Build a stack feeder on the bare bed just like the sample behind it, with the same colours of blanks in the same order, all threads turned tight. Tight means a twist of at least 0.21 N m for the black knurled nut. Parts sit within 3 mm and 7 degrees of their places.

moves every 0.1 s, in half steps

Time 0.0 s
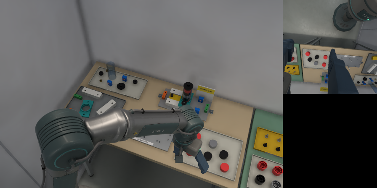C553 R528745358501600500416500554090e451638320

R498498499
B504502500
B515508500
R497498503 B530515500
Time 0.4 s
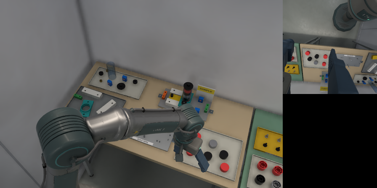C553 R528745359500600501416500554090e452638322

B543521500
B550525500
B550526500
B545524500
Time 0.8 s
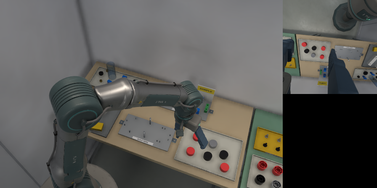C553 R530746384500600500416500554090e454638343

B535518500
B521511500
hold
hold
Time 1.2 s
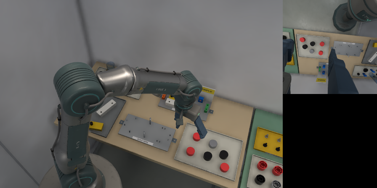C553 R531745392501600500416501554090e454638353

hold
hold
hold
hold
